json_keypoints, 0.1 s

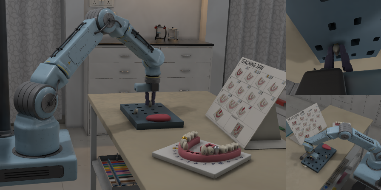R 561 327 48, 0 -1 -100, -100 -2 0, 15. Base. Camera 41 -1372 494, 26 94 -23, 96 -26 3
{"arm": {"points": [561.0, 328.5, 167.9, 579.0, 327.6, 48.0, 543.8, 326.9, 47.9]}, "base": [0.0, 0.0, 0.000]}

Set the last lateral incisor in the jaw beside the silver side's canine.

{"arm": {"points": [561.1, 328.6, 188.9, 576.8, 327.6, 69.0, 546.0, 326.9, 68.9]}}
